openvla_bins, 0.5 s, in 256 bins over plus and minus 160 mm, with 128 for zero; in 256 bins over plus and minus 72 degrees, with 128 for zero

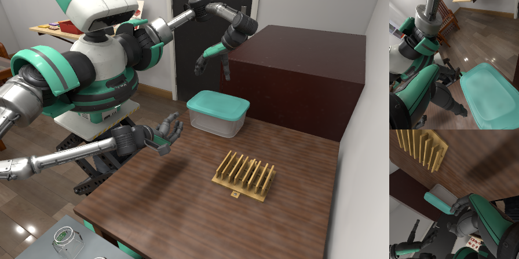R -56 -30 792, 48 -68 55, 14 68 72, 24, tips 15 27 124, 23 66 125, 6 67 125, -10 40 66, -21 39 60. L 74 -212 936, -1 81 59, 86 31 -41, 96, tips 15 11 123, 21 -104 125, 4 -104 125, -12 -105 122, -28 -102 104. Base. Camera 1427, 0 -81 -58

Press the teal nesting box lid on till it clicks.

done
